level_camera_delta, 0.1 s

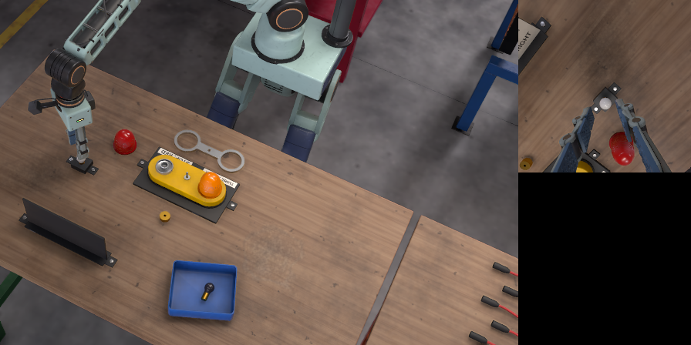R -291 1551 1117, 0 100 0, -52 0 85, 41. Camera 1646, 8 82 56, 99 -10 0

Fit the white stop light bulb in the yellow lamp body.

R501520501
